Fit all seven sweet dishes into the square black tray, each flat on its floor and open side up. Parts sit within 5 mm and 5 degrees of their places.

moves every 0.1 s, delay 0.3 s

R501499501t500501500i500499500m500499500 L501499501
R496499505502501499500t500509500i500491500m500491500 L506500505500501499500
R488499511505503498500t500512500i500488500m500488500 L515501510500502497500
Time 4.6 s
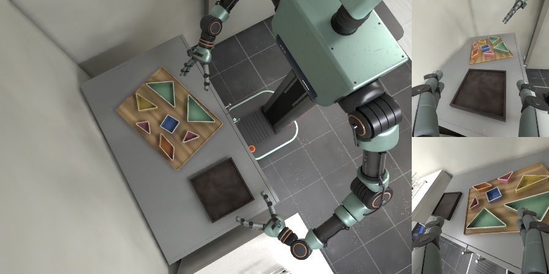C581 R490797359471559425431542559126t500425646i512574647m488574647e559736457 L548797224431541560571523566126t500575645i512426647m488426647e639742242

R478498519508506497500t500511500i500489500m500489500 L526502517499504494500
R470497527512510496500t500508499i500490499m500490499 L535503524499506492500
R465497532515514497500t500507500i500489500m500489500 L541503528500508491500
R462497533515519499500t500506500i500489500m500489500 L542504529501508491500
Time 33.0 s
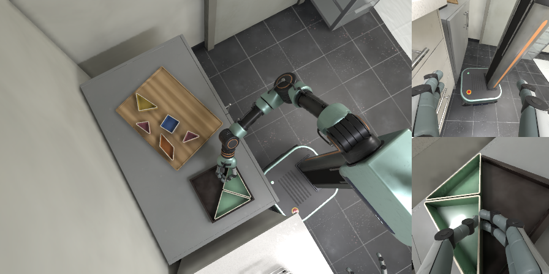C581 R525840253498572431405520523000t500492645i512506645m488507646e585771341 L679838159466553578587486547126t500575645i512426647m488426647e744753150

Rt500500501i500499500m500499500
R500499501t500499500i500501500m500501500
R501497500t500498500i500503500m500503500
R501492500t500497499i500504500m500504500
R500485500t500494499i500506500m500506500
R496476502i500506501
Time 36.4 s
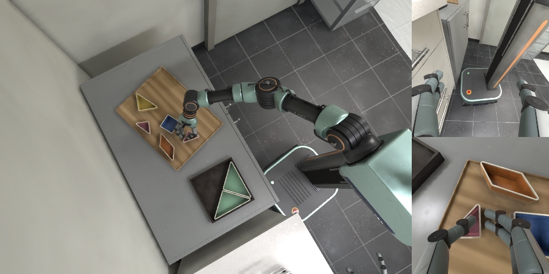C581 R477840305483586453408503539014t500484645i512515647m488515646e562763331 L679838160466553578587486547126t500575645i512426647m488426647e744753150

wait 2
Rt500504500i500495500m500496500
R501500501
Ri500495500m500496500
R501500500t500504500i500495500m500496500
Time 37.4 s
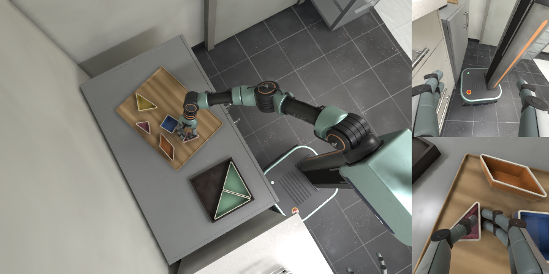C581 R477843305483587453408503539003t500489645i512509647m488510646e562764329 L679838160466553578587486547126t500575645i512426647m488426647e744753150

R500491500t500507497i500494497m500496498
R501482500500501500500t500520490i500486493m500489494
R501471499500504501500t500530482i500478488m500481489
R502465494500508500500t500530480i500476486m500478487
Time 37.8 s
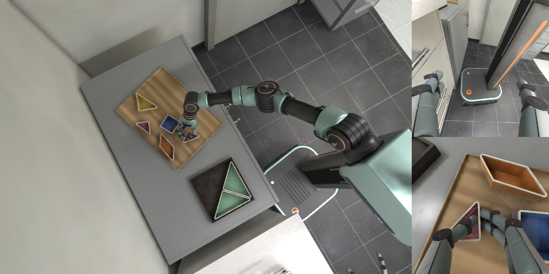C581 R477842305483587453408503539001t500489645i512506646m488506647e562764330 L679838159466553578587486547126t500575645i512426647m488426647e744753150

R504470480500514500500t500529481m500477487
R505480465500519500500
R508488457499522500500t500528482
R510493456499523500500
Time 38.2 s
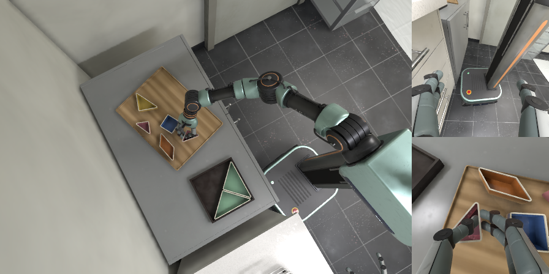C581 R477831303478587455412502547000t500492644i512506646m488507646e565754341 L679838160466553578587486547126t500575645i512426647m488426647e744753150

R512497457499523500500
R515498457499524500500
R518499456499526500500
R523499455499528500500
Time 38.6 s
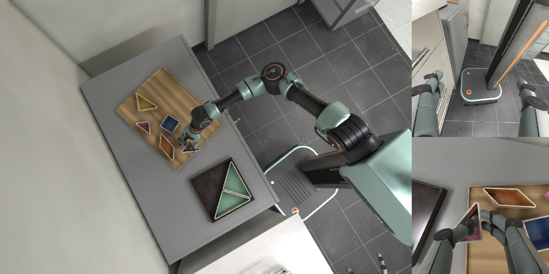C581 R480827285465587464431502572000t500492644i512506646m488507646e568756342 L679838159466553578587486547126t500575645i512426647m488426647e744753150

R526499456500528500500
R530499457500529500500
R533499460500529501500
R537500463500528501500
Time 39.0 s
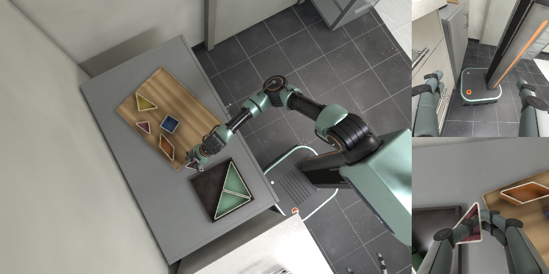C581 R488827267455587479462503593000t500492644i512506646m488507646e575776329 L679838160466553578587486547126t500575645i512426647m488426647e744753150

R539503466500527500500
R536505472500524500500
R529506480501518500500
R520505489501512500500
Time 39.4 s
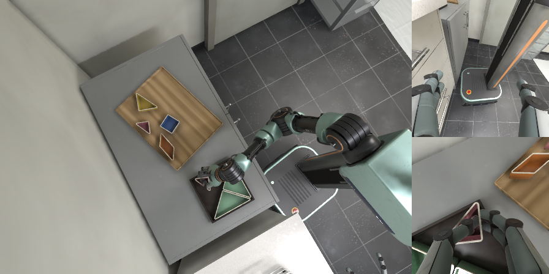C581 R502827250449586498503504600000t500492644i512506646m488507646e591795300 L679839159466553578587486547126t500575645i512426647m488426647e744752150

R509503496
hold
R500500502
hold
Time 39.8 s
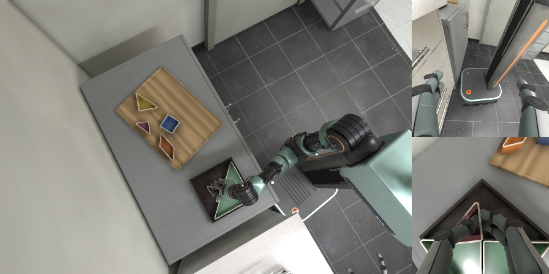C581 R513829242450586511527503596000t500492644i512506646m488507646e602799284 L679839159466553578587486547126t500575645i512426647m488426647e744753150

hold
hold
R499500502
hold
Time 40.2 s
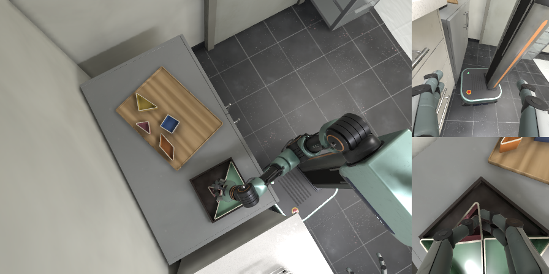C581 R513830242451586511527503596000t500492644i512506646m488507646e603799284 L679839159466553578587486547126t500575645i512426647m488426647e744753150

hold
hold
R500501501499505499500
R500504501499509498500
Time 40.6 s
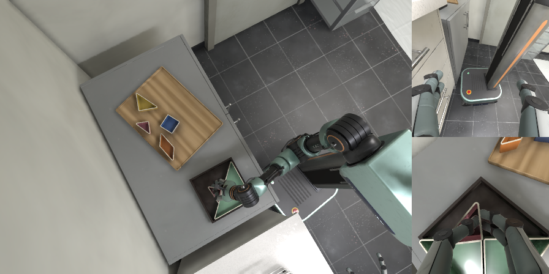C581 R513830243451586511526503596000t500492644i512506646m488507646e602799284 L679839159466553578587486547126t500575645i512426647m488426647e744753150

R500505500499507498500
R500505501
R500505501
R501508502
